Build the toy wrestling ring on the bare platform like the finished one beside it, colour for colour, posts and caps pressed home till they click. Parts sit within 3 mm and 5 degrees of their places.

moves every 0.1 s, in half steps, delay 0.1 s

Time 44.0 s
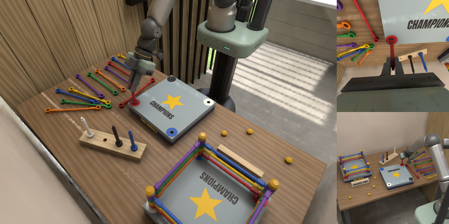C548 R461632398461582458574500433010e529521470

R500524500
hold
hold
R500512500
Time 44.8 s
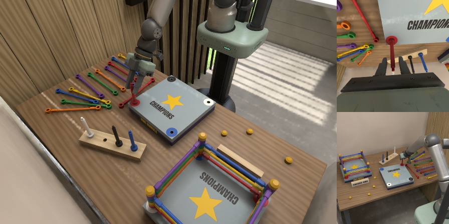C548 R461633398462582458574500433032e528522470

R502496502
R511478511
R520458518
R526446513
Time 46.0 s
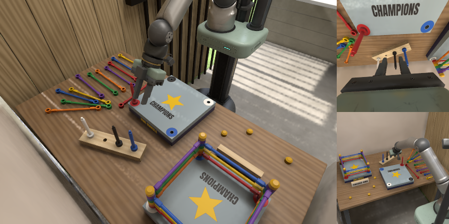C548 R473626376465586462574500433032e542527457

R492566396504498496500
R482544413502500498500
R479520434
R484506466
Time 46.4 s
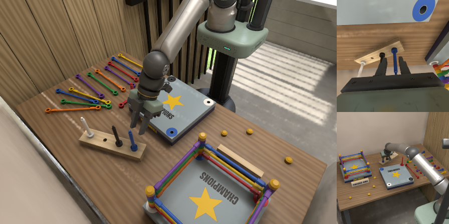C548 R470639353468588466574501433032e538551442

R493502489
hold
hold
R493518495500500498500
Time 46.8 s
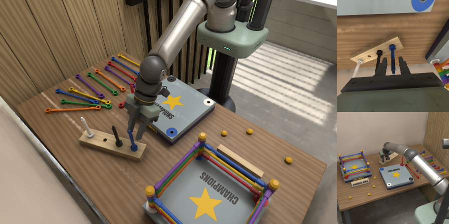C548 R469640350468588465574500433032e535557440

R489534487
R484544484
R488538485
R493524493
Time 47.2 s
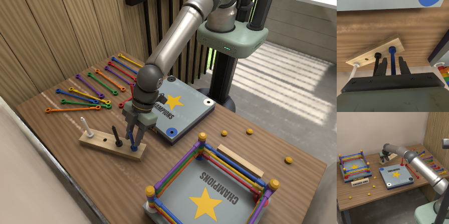C548 R466647347469588465574500433032e533564439

hold
hold
R500500500500500500468
hold
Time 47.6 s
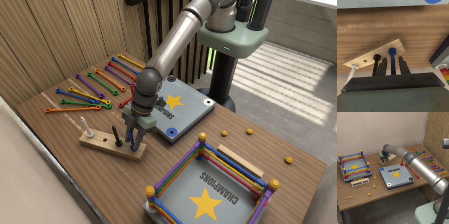C548 R466649347469588465574500433032e531568438

hold
hold
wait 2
R500474500
R500450500
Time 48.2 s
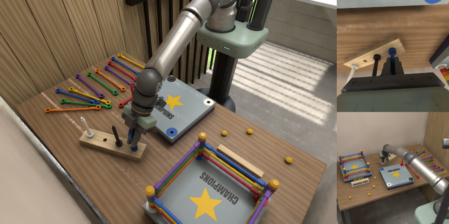C548 R466649347469588465574500433010e532568438

R504446502500498500500
R513458505500496500500
R546466517500490500500
R584470533502482500500
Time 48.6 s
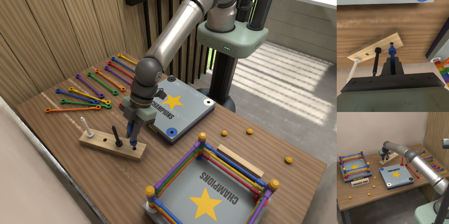C548 R467639347469588464575500434010e533560440

R611470542502476500500
R614474546502474500500
R601484539500478500500e544424535
R580496529500482500500e533450526
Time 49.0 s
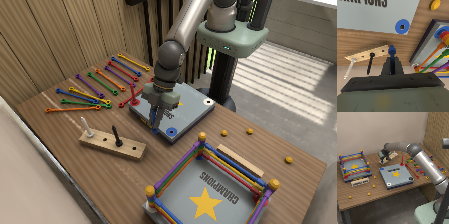C548 R489632355475588460585500448010e543538448

R544520517
R513538507
R502530500
R500510500500500498500
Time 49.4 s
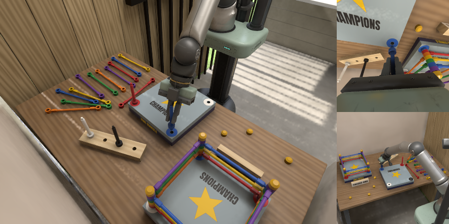C548 R500635360478588458589500454010e548533450

hold
hold
hold
hold
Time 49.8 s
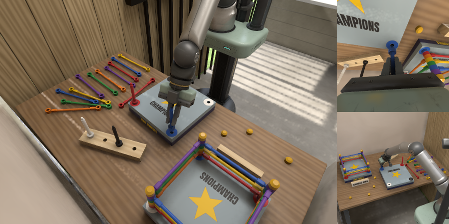C548 R500637360479588458589500455010e547533450

R500502500
R500506500
R500510500498500502500
R500512500
R500510500
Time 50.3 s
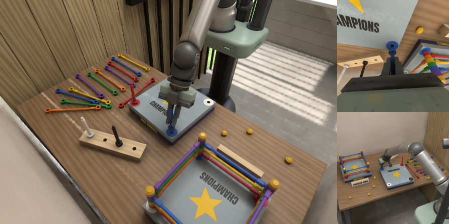C548 R500638360479588458589500455010e547534449

R500510500
R500512500
R500512500
R500510500
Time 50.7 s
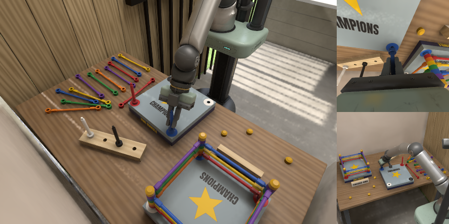C548 R500640360478588457589500455010e547535449

R500510500
R500512500
R500512500
R500514500
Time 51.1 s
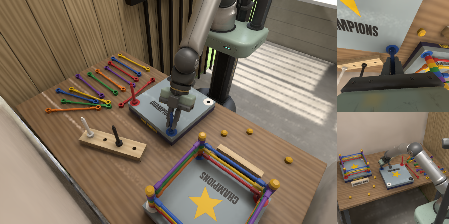C548 R500642360478588457589500454010e546536448

R500520500
R500522500
R500522500
hold
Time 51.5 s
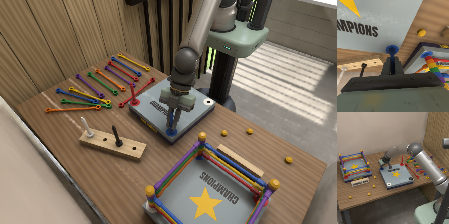C548 R500643360478588457589500454010e546536448

hold
R500510500
R500502500502500500521
R500500500
hold
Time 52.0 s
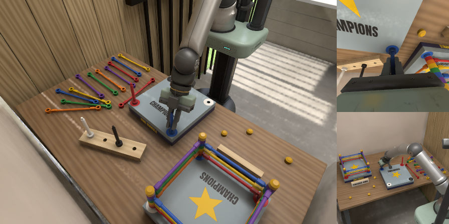C548 R500643360478588458589500454022e546536448

hold
R500494502
R505476511
R510460521
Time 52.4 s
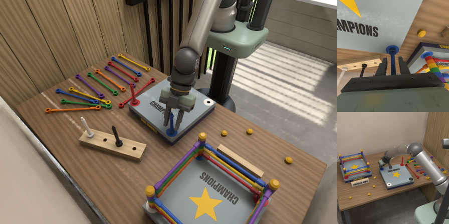C548 R500642360478588458589500454031e546536448

R513460529
R514470537
R508482555498500500500
R494490573496500502500
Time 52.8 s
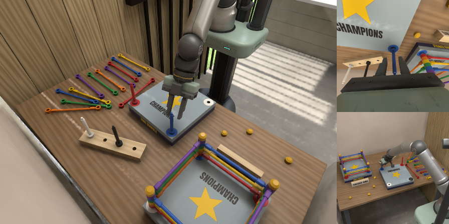C548 R503634367478588457589500454031e549527454

R455488563492502505500
R418486541489502505500
R390484524487502506500
R379480515487502508500
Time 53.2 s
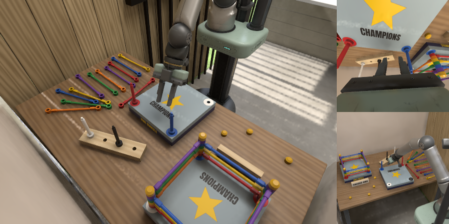C548 R490631379474584452588500453031e541520464

R379480512487502508500
R377482512487502508500
R374482510485502508500
R378490504487502508500
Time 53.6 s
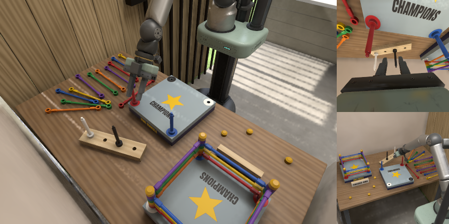C548 R463627382469577444588501452031e522524472

R384510485489502505500
R393530464491502505500
R407550446
R425562438
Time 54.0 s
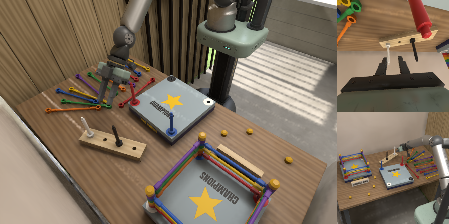C548 R438630377465571439587500450031e505537475

R445556444
R463540458
R483520478
R497508492
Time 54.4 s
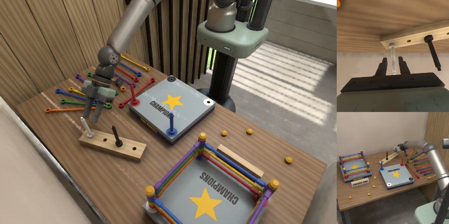C548 R426640367465571439587500450031e499558466

hold
hold
R502500498
hold
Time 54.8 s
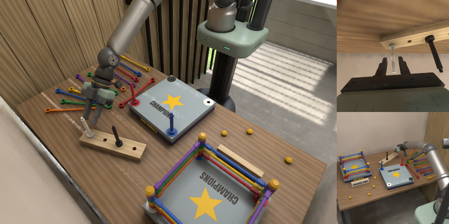C548 R426641366465571439587500450031e499560465

R502500498
R502500498
hold
hold
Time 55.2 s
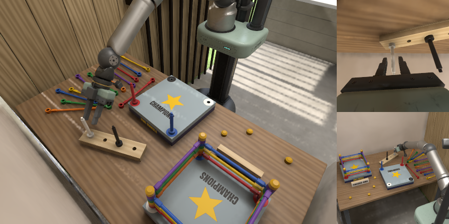C548 R427641366465571439587500450031e499560465

hold
R495514489
R487526475
R485534472
R485530475
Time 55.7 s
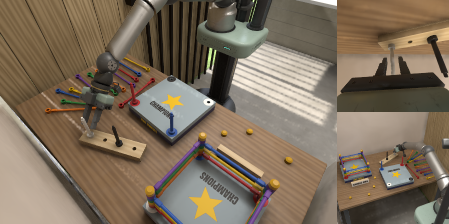C548 R425644362465571439587500450031e499565463

R490518485
R495506494
hold
R500500500500500500468
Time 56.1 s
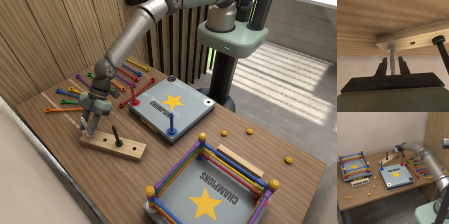C548 R423648360465571439587500450031e499574460

R500500500
hold
hold
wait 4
R500500502
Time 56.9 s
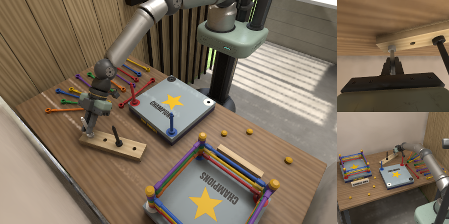C548 R423648360465571439587500450010e499574460

hold
hold
hold
R498476500
R500446500
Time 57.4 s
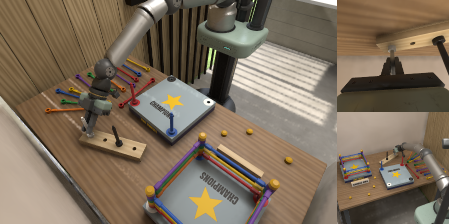C548 R423648360465571439587500450010e499574460

R506416503
R519404506
R546418515
R575446524
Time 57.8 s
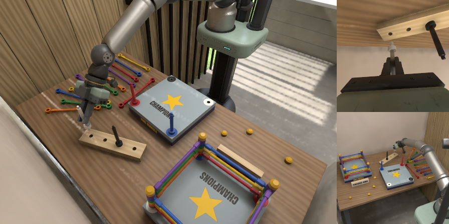C548 R425631361465571439587500450010e501561462

R598476531
R613498536
R617510537
R617512537
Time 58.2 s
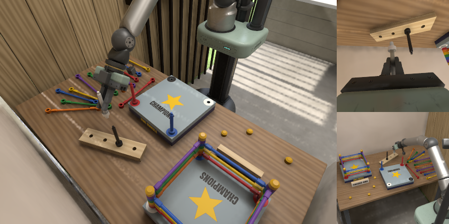C548 R445624367465570438587500450010e511538467

R617512537
R619512537
R617512537
R619512537
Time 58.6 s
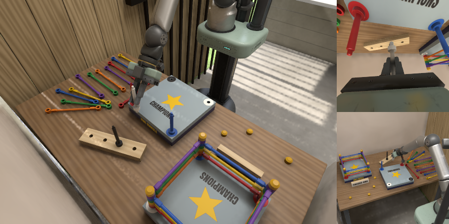C548 R471627376465570439587500450010e524524470

R617512537e559464507
R617510535e557470508
R617510535e563472505
R617510537e567476503
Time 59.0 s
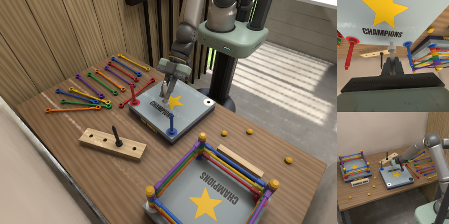C548 R497629384465571439587500450010e538516471

R615512538e564480501
R615512536e563484501
R608510534e559486504
R596510530e550492500
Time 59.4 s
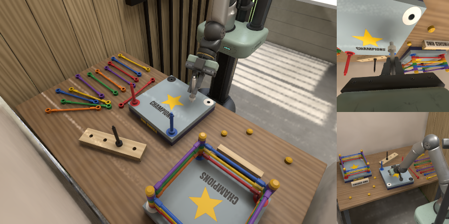C548 R523631392465571439587500450010e553511472

R563518519e527502491
R529524509e508510483
R508518501e501510488
Re500504496
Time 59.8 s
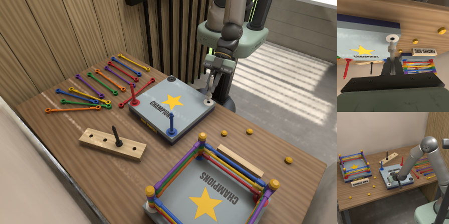C548 R537635397465571439587501450010e559511470

R500500500
hold
hold
R500504498
R500508498
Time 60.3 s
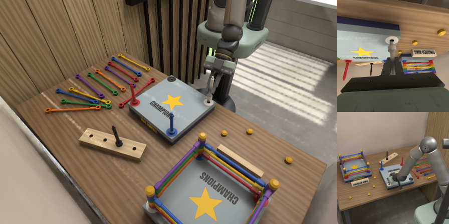C548 R538636397465571439587500450010e559511470

R502512498
R502512500
R500512500
R500510500500500498500
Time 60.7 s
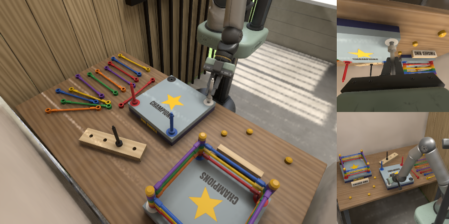C548 R538638397465571439587500450010e559513468

R500510500
R500512500
R500512500
R500510500
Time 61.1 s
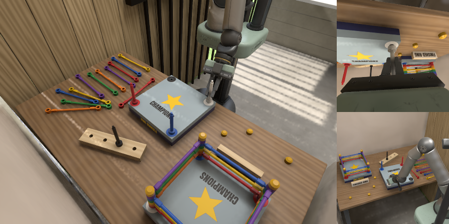C548 R538641397465571439587500450010e558515466

R500510500
R498512500
R498516500500500500500
R500522500
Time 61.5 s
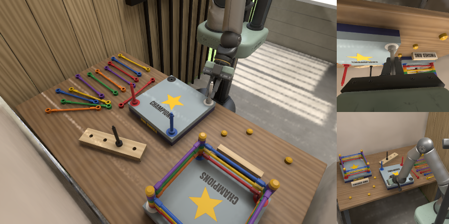C548 R538642397465571438587500451010e557516464

R500522500
hold
hold
R500512500
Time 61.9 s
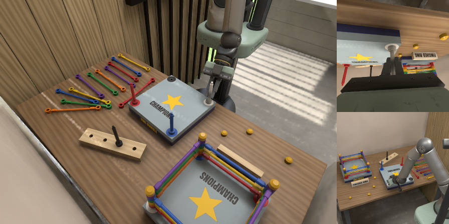C548 R538642397465570438587500450010e557516464

R500502500502500498521
hold
R500500500
hold
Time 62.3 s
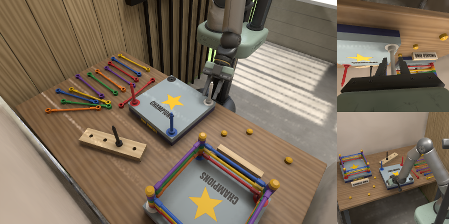C548 R538642397465571438587499450031e557516464

R500496504
R508480517
R518464532
R519466546
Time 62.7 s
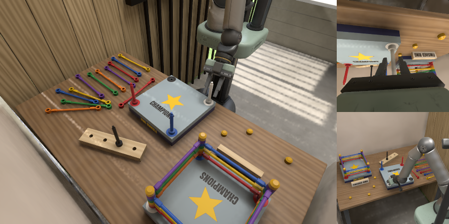C548 R539639399465571438587499450031e558514467

R510478551502500500500
R486486556504498500500
R459488549506498497500
R426488508508496497500
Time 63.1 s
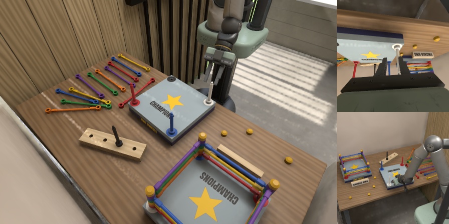C548 R538634411466572439587500451031e559507476

R401484465511494495500
R389482442511496495500
R388482438511496495500
R390482438511494495500
